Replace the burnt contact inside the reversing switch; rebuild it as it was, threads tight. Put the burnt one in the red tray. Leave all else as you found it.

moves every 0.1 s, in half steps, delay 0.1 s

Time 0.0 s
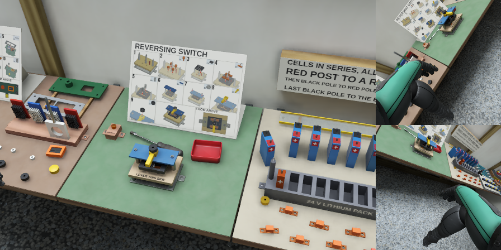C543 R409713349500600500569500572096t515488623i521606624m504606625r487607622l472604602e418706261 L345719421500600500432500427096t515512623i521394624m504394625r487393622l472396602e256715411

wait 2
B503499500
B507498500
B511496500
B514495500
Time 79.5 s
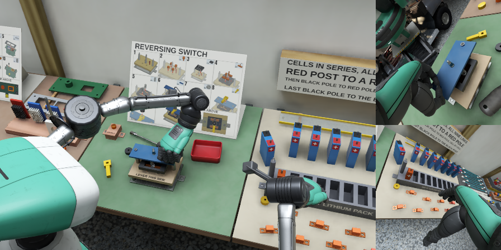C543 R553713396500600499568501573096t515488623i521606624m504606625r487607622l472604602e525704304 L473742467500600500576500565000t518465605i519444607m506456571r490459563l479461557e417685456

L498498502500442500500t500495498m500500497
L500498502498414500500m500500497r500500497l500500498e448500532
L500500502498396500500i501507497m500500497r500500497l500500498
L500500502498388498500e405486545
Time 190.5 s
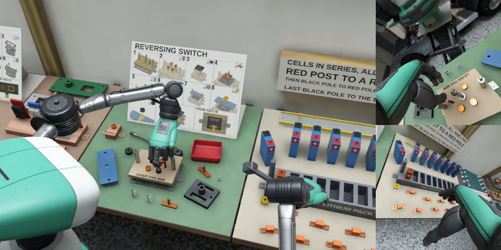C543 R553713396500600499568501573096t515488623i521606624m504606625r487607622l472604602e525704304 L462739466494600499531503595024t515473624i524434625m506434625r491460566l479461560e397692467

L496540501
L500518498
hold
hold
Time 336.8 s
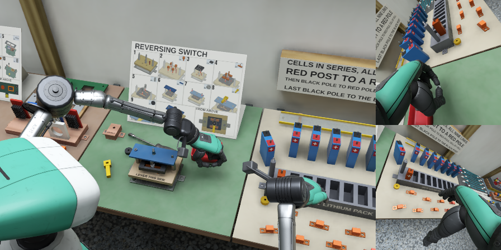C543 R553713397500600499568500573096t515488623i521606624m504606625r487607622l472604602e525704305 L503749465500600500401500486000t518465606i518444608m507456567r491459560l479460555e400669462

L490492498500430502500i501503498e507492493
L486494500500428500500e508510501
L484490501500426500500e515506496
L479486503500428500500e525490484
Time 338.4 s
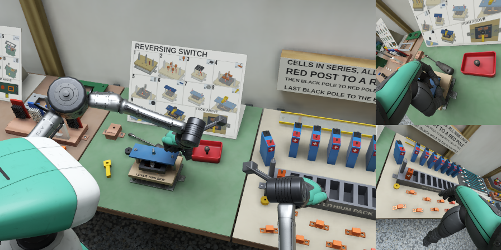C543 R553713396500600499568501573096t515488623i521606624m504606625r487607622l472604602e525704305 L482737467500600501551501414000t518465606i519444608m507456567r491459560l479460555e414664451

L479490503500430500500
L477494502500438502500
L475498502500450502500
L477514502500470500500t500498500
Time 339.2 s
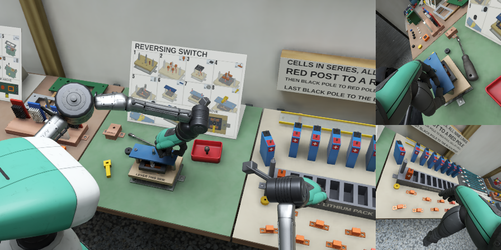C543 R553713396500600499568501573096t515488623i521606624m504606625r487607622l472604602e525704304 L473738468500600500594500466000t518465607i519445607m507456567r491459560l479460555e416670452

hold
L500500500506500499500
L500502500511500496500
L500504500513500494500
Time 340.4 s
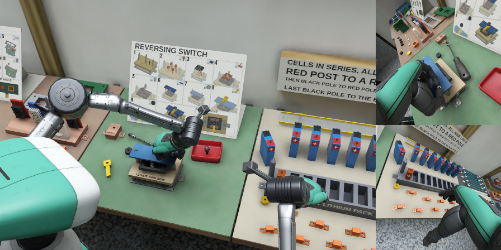C543 R553713396500600499568500573096t515488623i521606624m504606625r487607622l472604602e525704305 L473740468506599511586500448000t518465607i519445607m507456567r491459560l479460555e412665453

L502504500498528500500
L500502500495526503500
L500500500493526505500e494492501
L502500502492526509500
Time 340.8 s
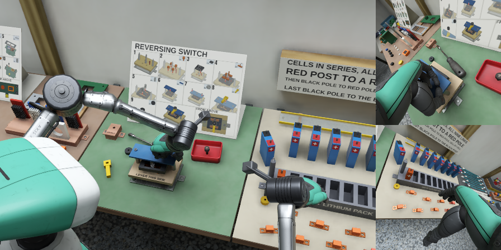C543 R553713396500600499568500573096t515488623i521606624m504606625r487607622l472604602e525704305 L473741469508599508573500432000t518465607i519444608m507456567r491459560l479460555e409664454

L502500502492524509500
L500500500492524509500
L500500500494522509500
L500500500497514506500
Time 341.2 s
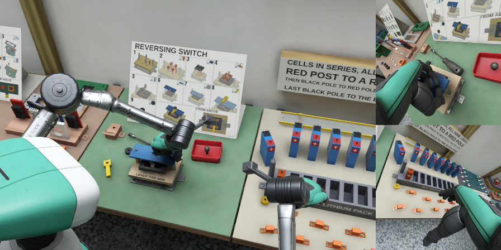C543 R553713396500600499568501573096t515488623i521606624m504606625r487607622l472604602e525704304 L473741469502600502560500420000t518465607i519444608m507456567r491459560l479460555e408663455

hold
L500500500
hold
L500500500500504500500i500504498r499499499
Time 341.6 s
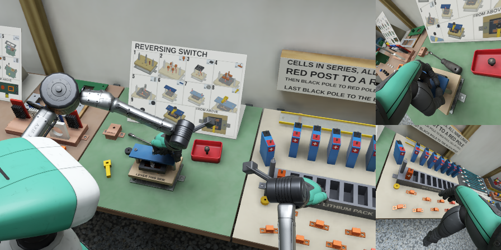C543 R553713396500600499568501573096t515488623i521606624m504606625r487607622l472604602e525704304 L473741469500600500555500416000t518465607i519444608m507456567r491459560l479460555e408663455

L498500500500524500500t501495498i501505498m500500498r499499498l500499498
L498500500498548500500i501505498m500500497
L498500502498576500500r500499497l500499498e445478515
L500500502498596500500m500499498l500499498
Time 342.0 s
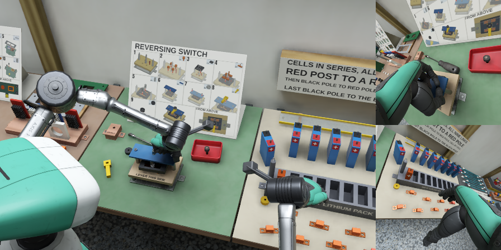C543 R553713396500600499568501573096t515488623i521606624m504606625r487607622l472604602e525704304 L473741469500600500540500408000t518465607i519444608m507456566r490458559l478459553e404662456

L500502500500606500500e409510538
L500502500500608498500
L500502500498608498500
L500502500498608498500e402546531
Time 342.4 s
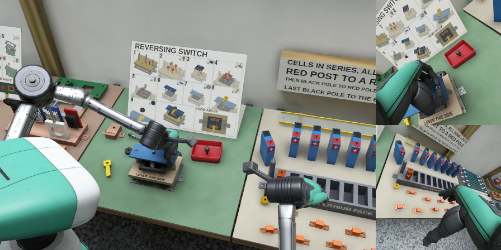C543 R553713396500600499568500573096t515488623i521606624m504606625r487607622l472604602e525704304 L474741469499600500479500402000t518465607i519444608m507455564r490457557l478458551e387662463

L500502500498604498500
L500502500500600498500
L500502502501592496500
L500502502499586496500
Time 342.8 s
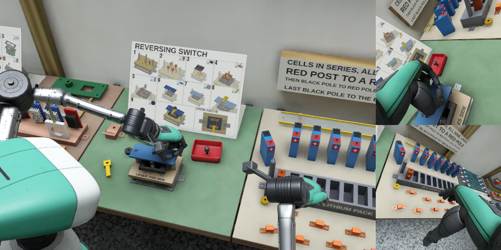C543 R553713396500600499568500573096t515488623i521606624m504606625r487607622l472604602e525704305 L474741469499600500413499450000t518465607i519444608m507455564r490457556l478458551e370671467

L502502502498584498500e486552514
L502502500500584500500e499574516
L502502500500584500500e516578515
L500502500498592500500
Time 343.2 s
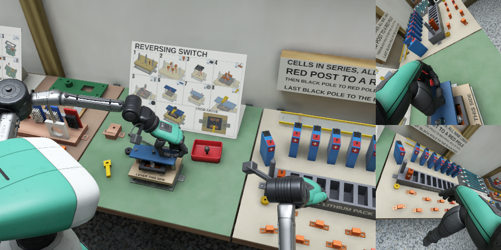C543 R553713396500600499568500573096t515488623i521606624m504606625r487607622l472604602e525704305 L474741469499600501400499509000t518465607i519445608m507455564r490457556l478458551e367681470

L500502500498600500500
L500504498498606500500
L501502496500608500500e596518495
L500502498500610502500
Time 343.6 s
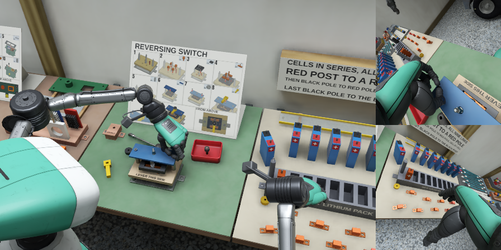C543 R553713396500600499568500573096t515488623i521606624m504606625r487607622l472604602e525704304 L473741469500600501423499564000t518465607i519444608m507455564r490457556l478458551e377691471

L498502498500610502500
L498502498500608502500e611494467
L498502498500608502500
L498502500502604502500e595490455
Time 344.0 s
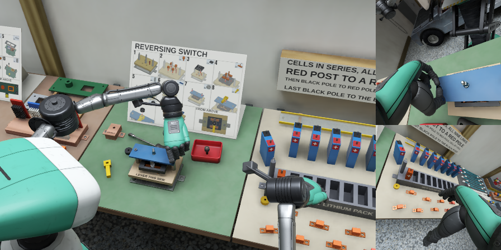C543 R553713396500600499568500573096t515488623i521606624m504606625r487607622l472604602e525704305 L473741468501600500490500599000t518465607i519444608m507455564r490457556l478458551e398692467

L498504498502600502500e578484456
L498504500502590502500e564460458
L498502502501576504500e547454461
L498502502502554502500e531464475
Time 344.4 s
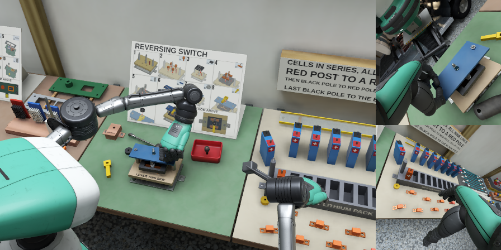C543 R553713396500600499568501573096t515488623i521606624m504606625r487607622l472604602e525704305 L473741468501600500564500577000t518465607i519444608m507455564r490457556l478458551e414688459

L498502502502526502500
hold
hold
L500504502t500497499i500503499
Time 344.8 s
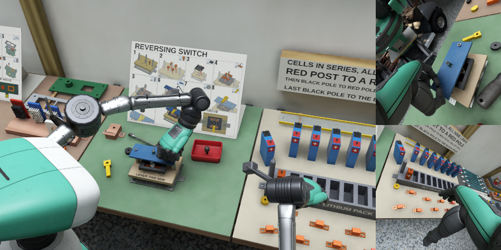C543 R553713396500600499568500573096t515488623i521606624m504606625r487607622l472604602e525704304 L473741468500600500581500559000t518465607i519444608m507455564r490457556l478458551e418683455

L500504500500494500500t500499500i500501500
L500504500500472500500t500501500i500499500
L502504502500446500500t500502500i500498500
L502502502500418502500t500503500i500497500e464500522
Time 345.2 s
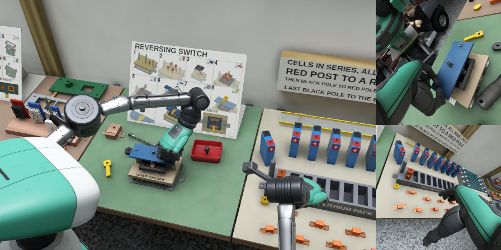C543 R553713396500600499568500573096t515488623i521606624m504606625r487607622l472604602e525704304 L473741468501600500576500565001t518465607i519444608m507455564r490457556l478458551e417683456

L500500502500398500500t500503500i500497500
L500498500500388500500i500497500
L500496500498384500500t500501500i500498500
L500498500498384500500t500499500i500498500m500501504r500501504l500500502
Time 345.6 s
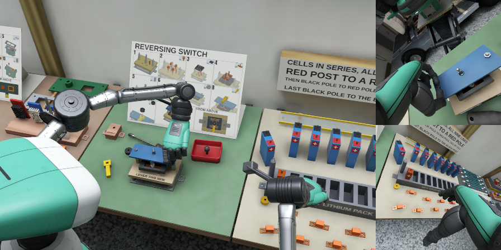C543 R553713396500600499568501573096t515488623i521606624m504606625r487607622l472604602e525704305 L473742468500600501521499598006t518468606i519440608m507455564r490457556l478458551e406683463

L500498500498384498500i499499500m500500506l501502505
L500498500498386498500t499500500m500500506l500501503e385480520
L500498500498386498500m500501505r500500502l501503503
L500498500498390498500m499501504r500500502l501502503e414456494
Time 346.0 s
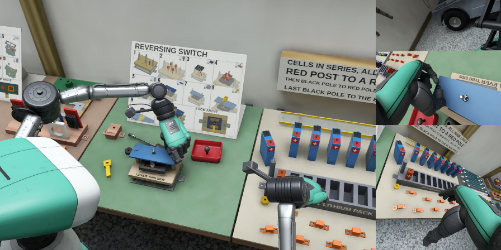C543 R553713396500600499568501573096t515488623i521606624m504606625r487607622l472604602e525704305 L474742469499600501443499582006t518468606i518439608m507455569r490458560l478460555e384681469

L498496500500394498500
L498496498500406498500m500500502r500500502
L501502496498418500500r500500502l500500501e495418469
L502500498498426500500m500500501r500500502l500500501
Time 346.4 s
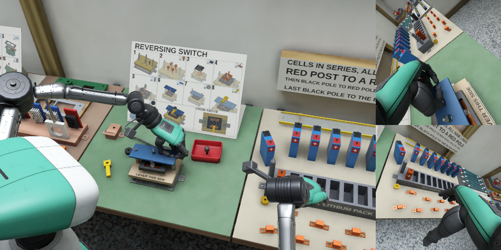C543 R553713396500600499568501573096t515488623i521606624m504606625r487607622l472604602e525703304 L473742469500600500402499522006t517468606i518438608m506456573r490459563l479462558e370670467

L500500500500432500500e532410453
L496500497500438502500r500501501l500499501
L496504497500442502500r500501501e521476483
L498504498500442502500r500501501e514500498
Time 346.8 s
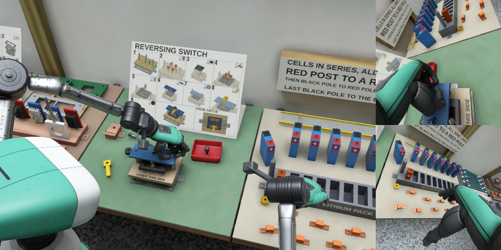C543 R553713396500600499568501573096t515488623i521606624m504606625r487607622l472604602e525704304 L474742468499600500404499474006t517468606i518438608m506456574r490459565l479461559e375654459

L498506498500428502500e516522513
L498508500500408502500e529540523
L498508502502394502500i499499501e548556528
L498508502502388502500e575548514
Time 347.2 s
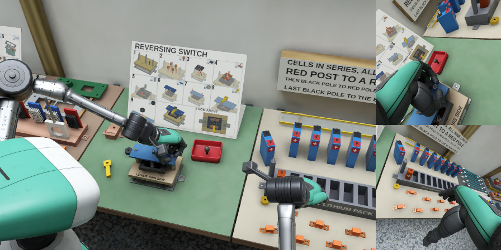C543 R553713396500600499568500573096t515488623i521606624m504606625r487607622l472604602e525704305 L474742468500600500429500430005t517468606i518440607m506457574r490460566l479461559e379656461

L496508501502384502500t501500500e592526493
L496508499500384502500i499498502e599512478
L496508499499384504500t501500501i499497502e596516473
L496506497497384504500e590524472
